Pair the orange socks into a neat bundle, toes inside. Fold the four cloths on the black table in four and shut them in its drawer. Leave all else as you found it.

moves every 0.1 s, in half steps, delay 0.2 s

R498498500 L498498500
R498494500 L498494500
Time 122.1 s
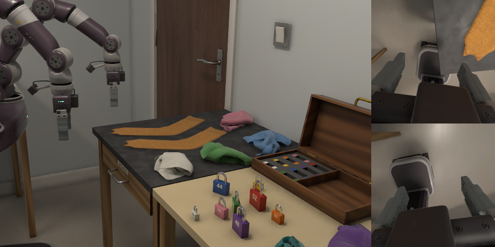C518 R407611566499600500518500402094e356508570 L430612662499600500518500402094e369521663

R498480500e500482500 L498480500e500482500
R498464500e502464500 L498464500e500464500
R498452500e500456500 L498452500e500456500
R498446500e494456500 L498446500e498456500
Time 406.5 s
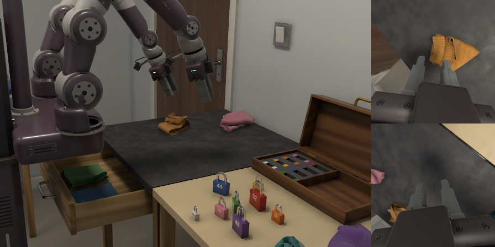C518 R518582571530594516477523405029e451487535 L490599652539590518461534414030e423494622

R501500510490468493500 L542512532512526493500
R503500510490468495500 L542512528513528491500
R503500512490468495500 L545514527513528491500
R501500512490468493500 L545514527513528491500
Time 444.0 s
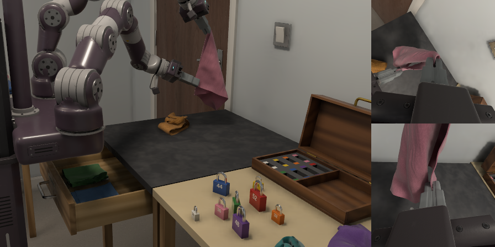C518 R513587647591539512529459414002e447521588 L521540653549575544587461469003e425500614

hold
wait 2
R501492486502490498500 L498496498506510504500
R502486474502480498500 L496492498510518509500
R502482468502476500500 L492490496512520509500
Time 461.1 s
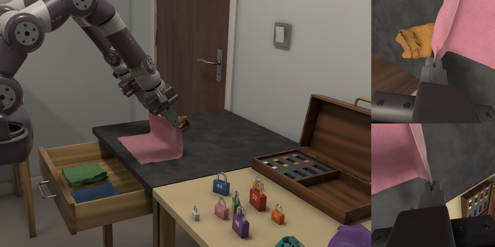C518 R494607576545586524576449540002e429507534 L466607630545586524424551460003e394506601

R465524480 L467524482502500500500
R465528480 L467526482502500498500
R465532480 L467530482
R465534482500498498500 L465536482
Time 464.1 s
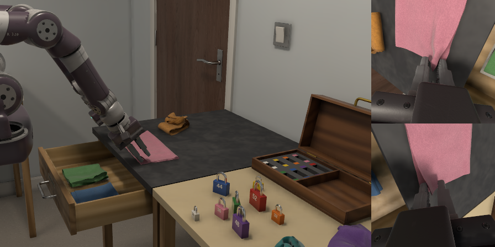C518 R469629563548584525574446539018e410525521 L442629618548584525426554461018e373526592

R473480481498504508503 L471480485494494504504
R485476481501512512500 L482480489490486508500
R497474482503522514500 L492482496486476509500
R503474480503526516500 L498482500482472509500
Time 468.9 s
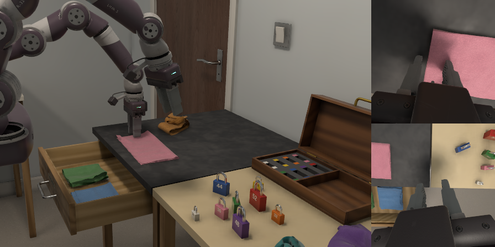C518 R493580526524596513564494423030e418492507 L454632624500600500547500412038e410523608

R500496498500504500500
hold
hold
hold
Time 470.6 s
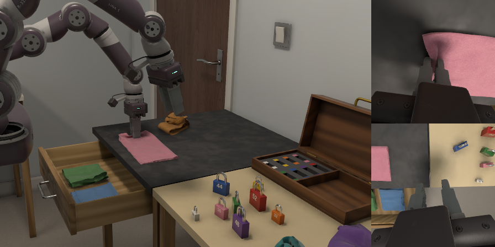C518 R493579525524596513561495421030e419492507 L456634621504600493546492412007e410524609

hold
hold
hold
hold
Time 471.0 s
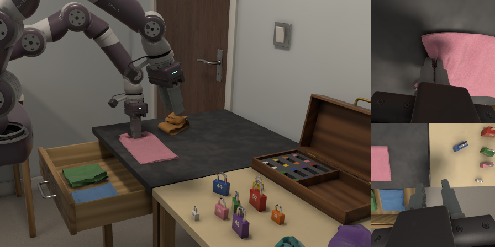C518 R493579525524596513561495421030e419492507 L457634620504600492546491412006e410524609

L500478494
L502456490
L503446488
L503446488498500500500
L503446488
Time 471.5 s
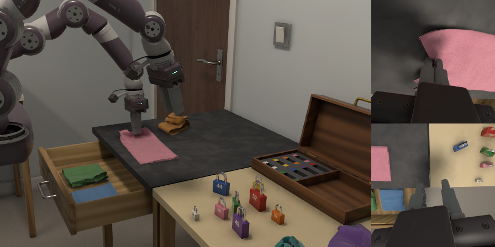C518 R494579525524596512561495421030e419492507 L457628619505600492546491412006e408521607

L502450490498500500500
L500468494
hold
hold
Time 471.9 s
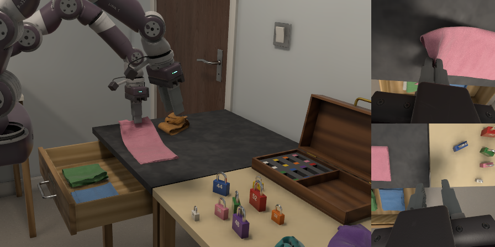C518 R493579525524596513561495421030e419492507 L458617616505599491546490412006e404514605

hold
hold
L503462482498500494500
L508426462496500490500
L506416454497500488500
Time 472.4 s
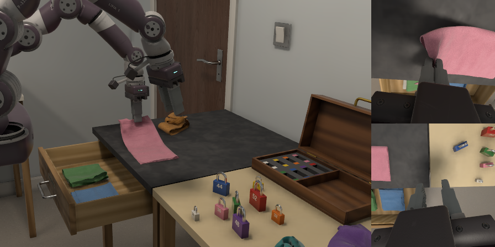C518 R494579525524596513561495421030e419492507 L458616616505599491546489412006e404514605

L506422454497502488500
L510426454495502488500
L510432454495500488500
L504434454496500490500
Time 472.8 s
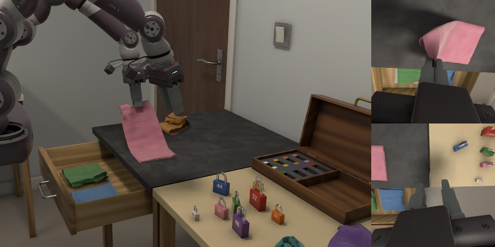C518 R493579525524596513561495421030e419492507 L461598606515598488544483412005e397504599

L498438454498502494500
L492438452500502494500
L484442449500500494500
L478446447500500494500
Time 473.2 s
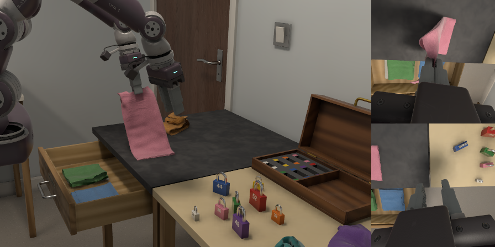C518 R494579525524596513561495421030e419492507 L462584596521597487543479412005e389497593

L478454447500500494500
L478466447500500494500
L476478447
L474490445498502502500
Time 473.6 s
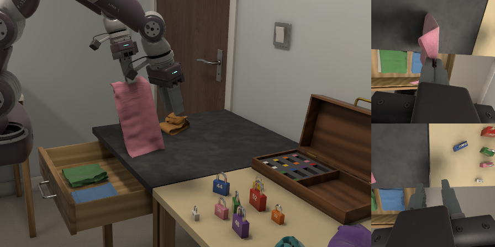C518 R493579525524596513561495421030e419492507 L458574584526596488542477412005e380491588

L473500443500500506500
L469504439500500508500
L465506436500500510500
L465510436498500510500
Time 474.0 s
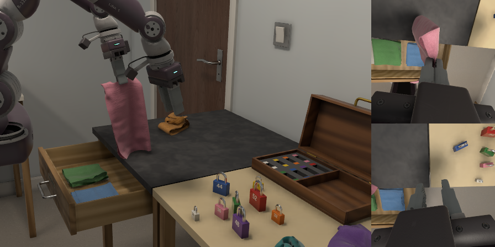C518 R494579525524596512561495421030e419492507 L451572570524596488542479412005e374488582

L469512441498500510500
L472512447500500510500
L478514453500500508500
L484516459502500508500
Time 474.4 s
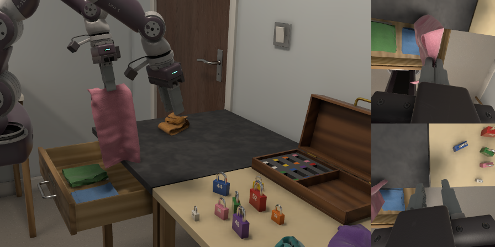C518 R493579525524596513561495421030e419492507 L445575558517598488544482412005e374488579

L488518465506500508500
L489522469508500508500
L491528472508500508500
L493530474508500508500
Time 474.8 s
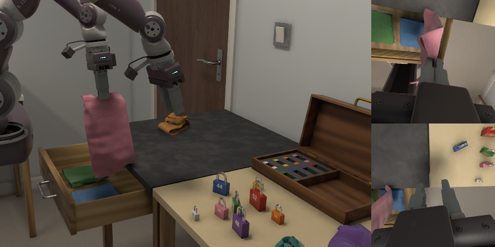C518 R494579525524596513561495421030e419492507 L442579549511599492545488412005e376490574

L491534478508498508500
L493536482508498506500
L495536484508500506500
L496522492
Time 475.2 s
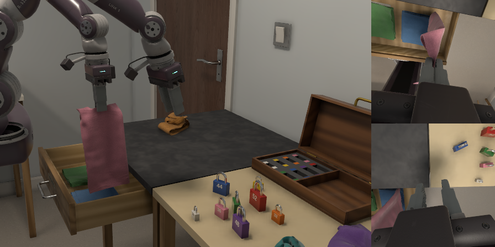C518 R494579525524596513561495421030e419492507 L441586544504600498547497412005e382494569

hold
L498498502500500500500
hold
hold
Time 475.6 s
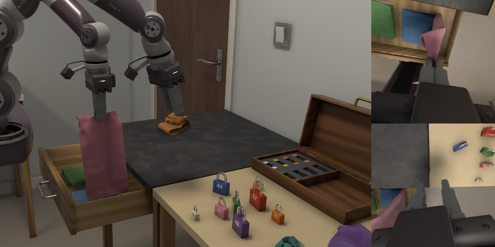C518 R494579525524596513561495421030e419492507 L441591542502600501546500411005e385496566

L496498500
hold
hold
hold
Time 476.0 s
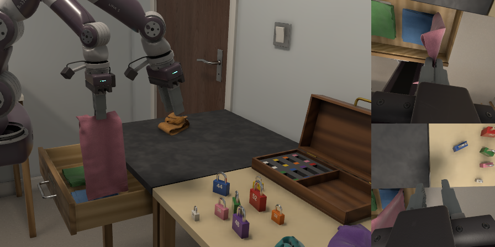C518 R494579525524596513561495421030e419492507 L441591542501600501546500411005e385497566

hold
hold
hold
hold
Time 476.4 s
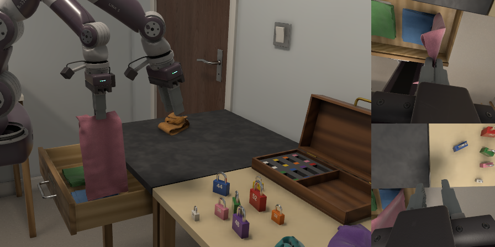C518 R494579525524596513561495421030e419492507 L441590542501600501546500411005e385496566

hold
hold
hold
hold
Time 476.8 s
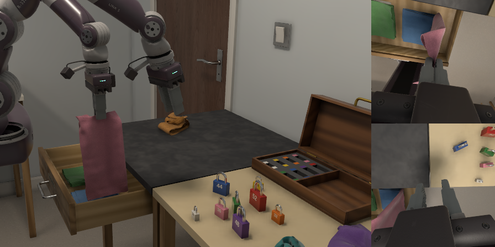C518 R494579525524596513561495421030e419492507 L441590542501600501546500411005e385496566

L494504508
L491512516
L487516519500500502500
L487518521
L485524523498500502500
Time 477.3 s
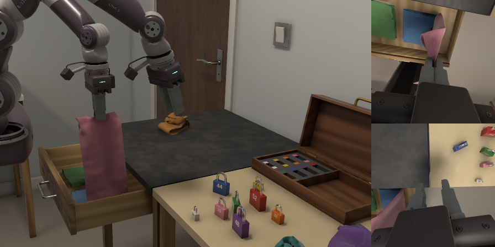C518 R494579525524596513561495421030e419492507 L440592544501600501546500411005e385496566

L483528525
L483532527502500502500
L483536529506500502500
L480546533506500502500
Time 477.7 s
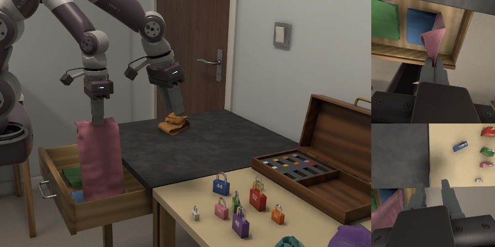C518 R494579525524596513561495421030e419492507 L437598548500600500546500411005e386496568

L478550535506500502500
L476550539506500502500
L476548543506500502500
L470548553506500502500
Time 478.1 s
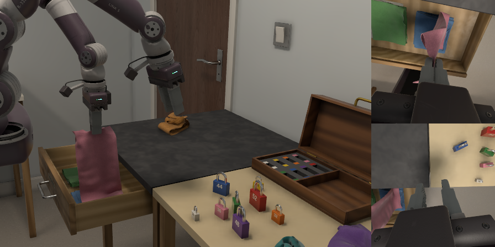C518 R494579525524596513561495421030e419492507 L434608555498600504546504412005e390499569

L465544560508500502500
L463540562510500504500
L465536560510500504500
L470530553
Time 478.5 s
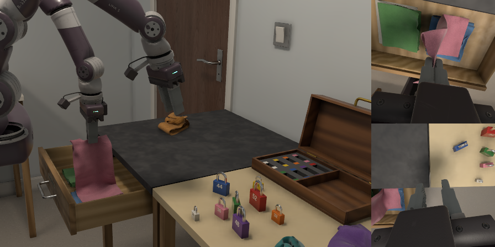C518 R494579525524596513561495421030e419492507 L428618567496600508546509412005e394502571

L474524545504500502500
L478520537504500502500
L480518533504500500500
L485514527504500500500
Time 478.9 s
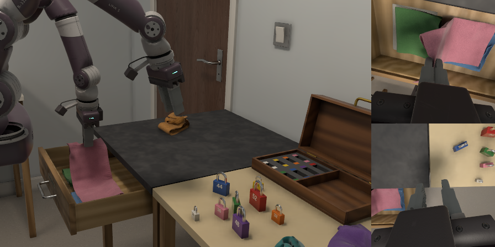C518 R494579525524596513561495421030e419492507 L421626579492599513546515412005e398505577

L489510520
L491504512
L496500504502500500500
hold
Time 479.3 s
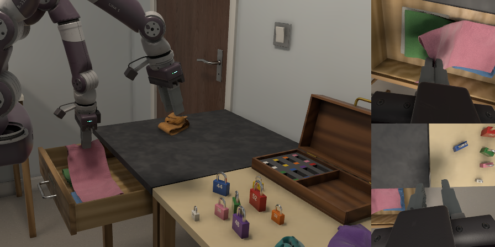C518 R494579525524596513561495421030e419492507 L419629584492599514546516413005e399507578

hold
hold
L502500492502500502500
L507502482506500502500
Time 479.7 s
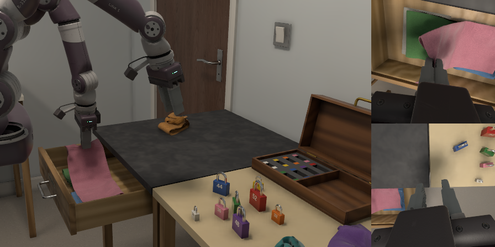C518 R494579525524596513561495421030e419492507 L418629585492599515546517413005e399507578

L513504475506500502500
L515506471504500502500
L520508467504500502500
L522512461506500502500
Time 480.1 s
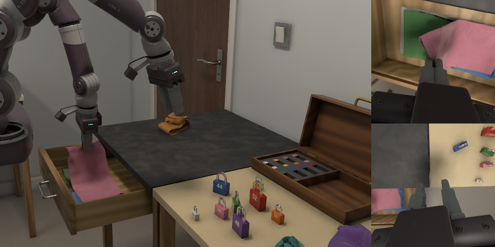C518 R494579525524596513561495421030e419492507 L420630581490598519545521413005e401509575

L526520453508500502500
L532530445512500503500
L535540441514500501500
L533546443514500501500
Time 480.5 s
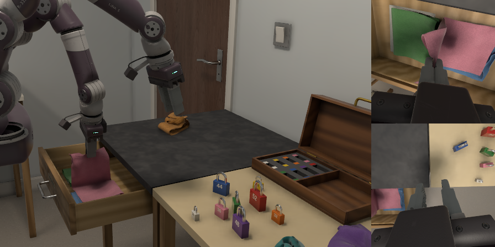C518 R494579525524596512561495421030e419492507 L426634571488596525545528415005e405517564

L526544453510500500500
L522540461506500500500
L517536469506500500500
L513536473506500500500
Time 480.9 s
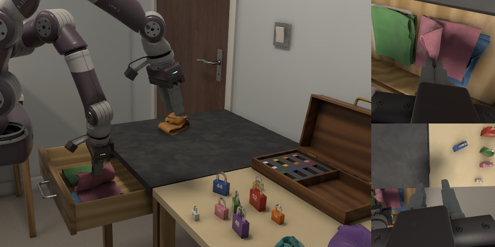C518 R494579525524596513561495421030e419492507 L432643560486593533545536418005e409528555

L511534478506500500500
L509530486506500502500
L502518492
hold
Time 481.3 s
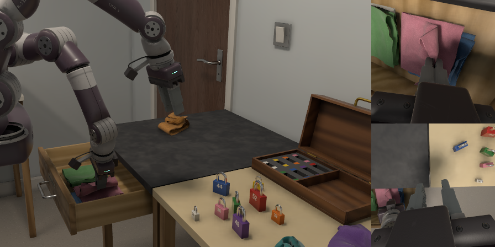C518 R494579525524596513561495421030e419492507 L436651554485591538544541420005e411540549

L498498500500500498500
L498498502
hold
hold
